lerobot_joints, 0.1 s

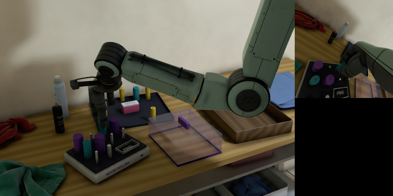R joints -45 7 102 -32 -90 57, 500 280 110, 0 0 -100, 95 -30 0, 13, tips 20 38 149, 31 70 150, 8 72 150, -14 52 67. Torso joints 646. Base. Camera -453 753 691, 75 -50 -44, -57 -82 -3
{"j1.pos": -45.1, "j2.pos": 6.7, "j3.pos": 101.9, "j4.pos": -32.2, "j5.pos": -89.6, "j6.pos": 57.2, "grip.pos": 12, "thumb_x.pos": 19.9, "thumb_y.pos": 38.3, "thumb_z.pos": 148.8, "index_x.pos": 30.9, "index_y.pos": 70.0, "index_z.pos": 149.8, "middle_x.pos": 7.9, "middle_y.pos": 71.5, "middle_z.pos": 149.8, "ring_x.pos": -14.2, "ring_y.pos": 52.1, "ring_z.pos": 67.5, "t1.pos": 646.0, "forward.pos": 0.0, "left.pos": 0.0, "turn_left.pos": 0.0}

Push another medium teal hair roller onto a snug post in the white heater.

{"j1.pos": -45.1, "j2.pos": 6.8, "j3.pos": 102.2, "j4.pos": -32.2, "j5.pos": -90.0, "j6.pos": 56.9, "grip.pos": 12, "thumb_x.pos": 20.0, "thumb_y.pos": 38.4, "thumb_z.pos": 148.6, "index_x.pos": 31.2, "index_y.pos": 70.5, "index_z.pos": 149.7, "middle_x.pos": 7.4, "middle_y.pos": 71.8, "middle_z.pos": 149.7, "ring_x.pos": -14.2, "ring_y.pos": 52.1, "ring_z.pos": 67.5, "t1.pos": 645.9, "forward.pos": 0.0, "left.pos": 0.0, "turn_left.pos": 0.0}
